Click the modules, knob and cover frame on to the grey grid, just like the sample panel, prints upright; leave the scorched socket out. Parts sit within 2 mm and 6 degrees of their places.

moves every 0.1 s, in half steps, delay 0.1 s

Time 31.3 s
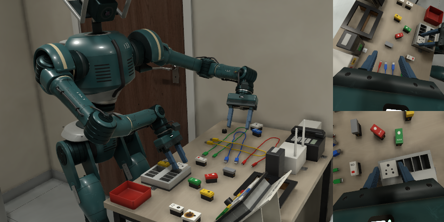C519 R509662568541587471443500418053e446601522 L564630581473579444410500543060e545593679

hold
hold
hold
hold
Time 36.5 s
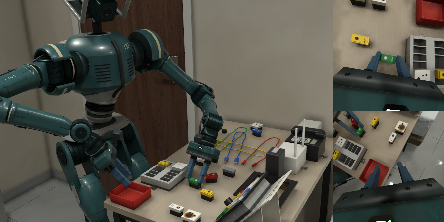C519 R466643510557582504507500400050e366567499 L519664544462583459426500568044e536616641

hold
hold
hold
L500484500
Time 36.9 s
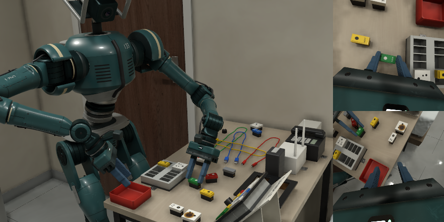C519 R466643510557582504507500400050e366567499 L519664544462583459426500568044e536616641

L500464500
L493442500
L479432505500498500500
L448446514500494500500
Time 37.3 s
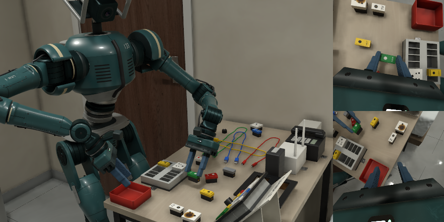C519 R466643510557582504507500400050e366567499 L517653544463583459426500567044e539614642

L421468521500492500500
L397488526500490500500
L389496527500488500500
L387500529498488501500
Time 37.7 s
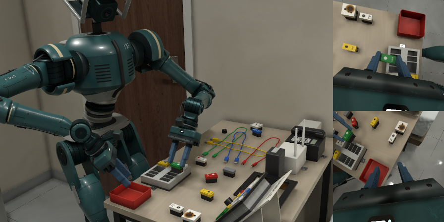C519 R466643510557582504507500400050e366567499 L497649550466583456421500562044e536617644

L393500527498490501500
L415504520500492503500
L442510515501494502500
L472512509
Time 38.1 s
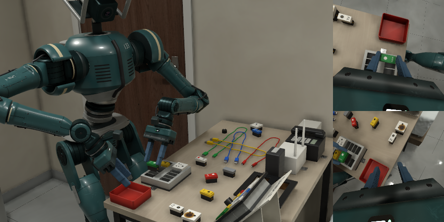C519 R466643510557582504507500400050e366567499 L480650554468583454418500557044e530623645

L490510503
L499506498
L500504500
hold
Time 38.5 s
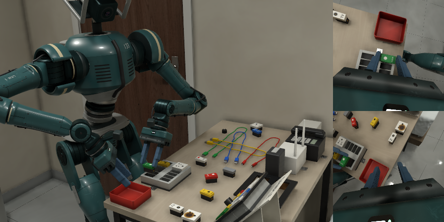C519 R466643510557582504507500400050e366567499 L478652555468583454417499557044e529624645

hold
hold
hold
hold
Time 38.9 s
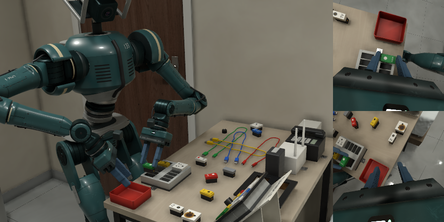C519 R466643510557582504507500400050e366567499 L478652555468583454418499557044e529624645

L501502502
L500506503
L499510506
L499516506
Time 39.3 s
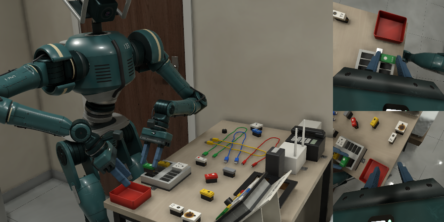C519 R466643510557582504507500400050e366567499 L478653555468583454418499557044e529624646

L499520506500498500500
L500522503
L500522500
L500520500
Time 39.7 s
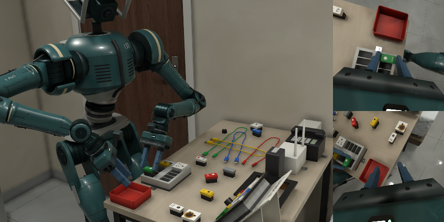C519 R466643510557582504507500400050e366567499 L478657556468583454417499556044e528625648

L500512500
hold
hold
hold
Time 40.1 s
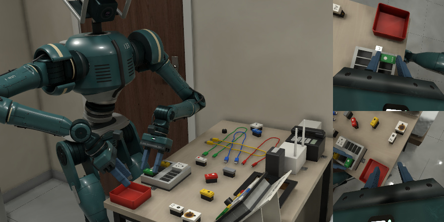C519 R466643510557582504507500400050e366567499 L478658556468583454417500556044e527625648

L500516500
L500528500
L500536503
L501542504
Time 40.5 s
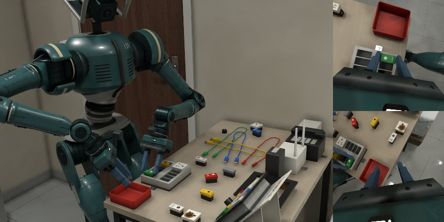C519 R466643510557582504507500400050e366567499 L478660556468582453417500556044e527625649

L502538506
hold
hold
hold
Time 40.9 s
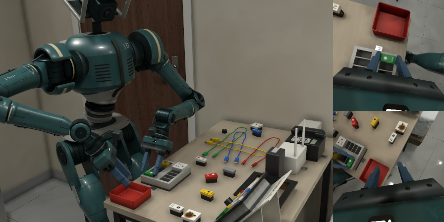C519 R466643510557582504507500400050e366567498 L478660556467581451417500556044e527625650

L501528504
L500516503
L498510501
L498504501
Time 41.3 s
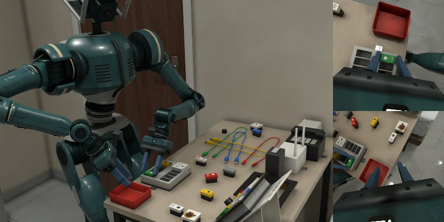C519 R466643510557582504507500400050e366567498 L478660556468582452417500556044e527626649

hold
hold
L498500501
L498498501503500500510
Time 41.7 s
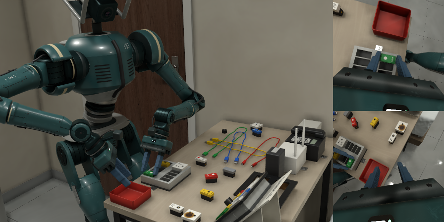C519 R466643510557582504507500400050e366567499 L478660556469582453417500556044e527626649

hold
hold
L500498497
hold
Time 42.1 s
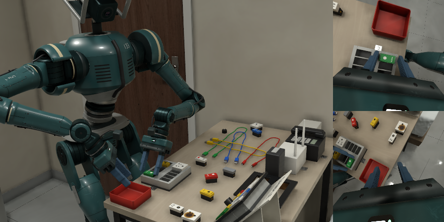C519 R466643510557582504507500400050e366567499 L478660556468583454417500556054e527625648

hold
hold
L500490500
L500476500
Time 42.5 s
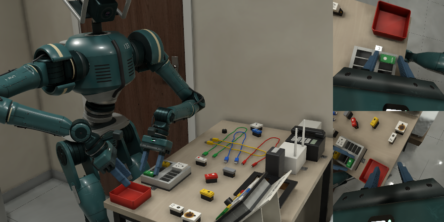C519 R466643510557582504507500400050e366567499 L478659556468583454417499556054e527625648

L504462495
L508456487
L517468465500502500500
L526486444498502501500
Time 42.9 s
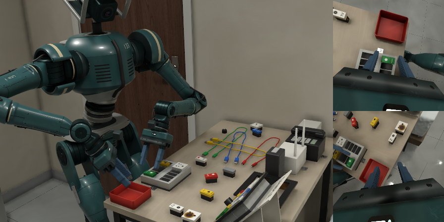C519 R466643510557582504507500400050e366567499 L480652553468583454417500556054e529624643

L536496421498502501500e497494445
L542500409497502502500
L543500404
L546500404496502501500
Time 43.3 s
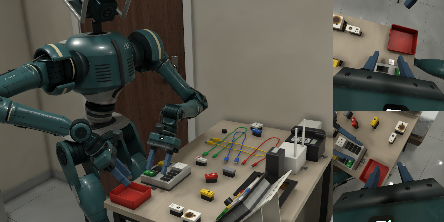C519 R466643510557582504507500400050e366567498 L488651535466582453418499557054e528621631

L546500404496502501500
L546502404496502501500
L543504406
L542510412497502500500
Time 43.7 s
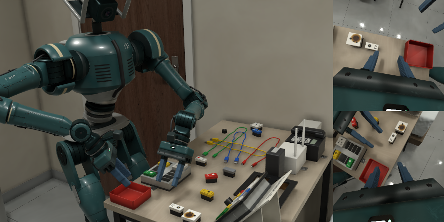C519 R466643510557582504507500400050e366567498 L497651515464580452419500559054e526616615

L533518431498502501500
L524526452
L512524476497500500500
L506516491
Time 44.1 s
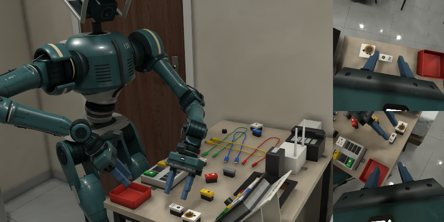C519 R466643510557582504507500400050e366567498 L502656504463579451420499560054e522612605

hold
hold
hold
hold
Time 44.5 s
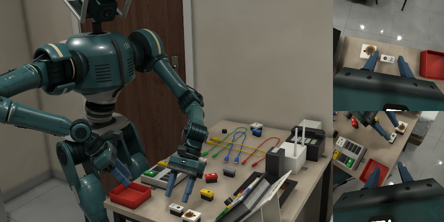C519 R466643510557582504507500400050e366567498 L502656503464579451420500560054e522612605

hold
L497508500
L496516498
L496528498
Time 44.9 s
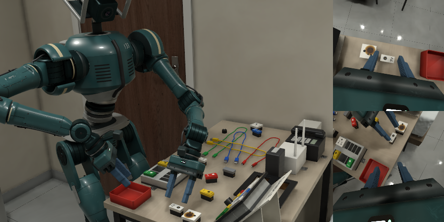C519 R466643510557582504507500400050e366567498 L502658503464579451420500560054e521612605

L496534498
L497530500
L500520500
L500510500
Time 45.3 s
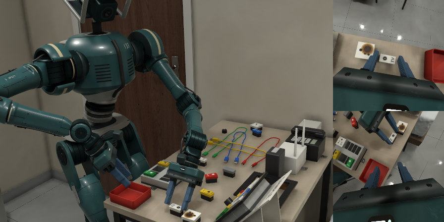C519 R466643510557582504507500400050e366567498 L501664503464579451420500560054e519613605

L500504500
hold
L500500500500500500460
L500500500500500500460
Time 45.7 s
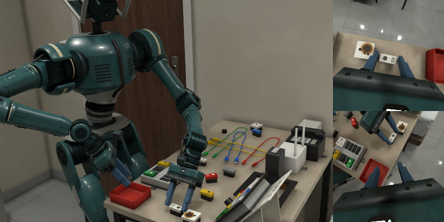C519 R466643510557582504507500400050e366567498 L501664503464579451420500560052e519614605

L500500500500500500460
L500500500500500500460
L500500500500500500490
L500500500500500500490
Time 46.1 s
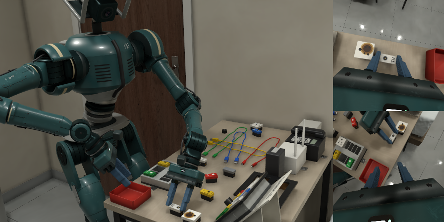C519 R466643510557582504507500400050e366567498 L501664503464579451420500560044e519614605

L500500500500500500490
hold
hold
hold
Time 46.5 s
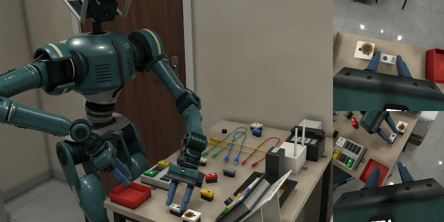C519 R466643510557582504507500400050e366567498 L501664503464579451420500560044e519614605

hold
L500486500
L501472502
L501450504
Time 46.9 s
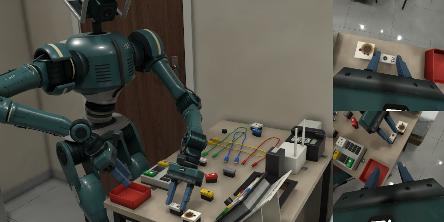C519 R466643510557582504507500400050e366567498 L501662503464579451420500560044e520613605

L497436512e521496515
L490442534500498500500
L487464559
L483484582501498502500
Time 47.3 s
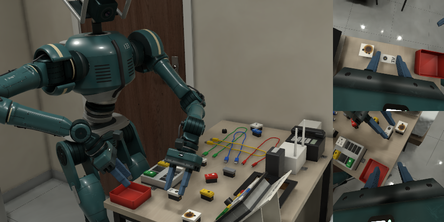C519 R466643510557582504507500400050e366567499 L500651510465579450419501559044e525614612

L480494597501498502500
L477500604
L476502602500498500500
L478502598500498503500
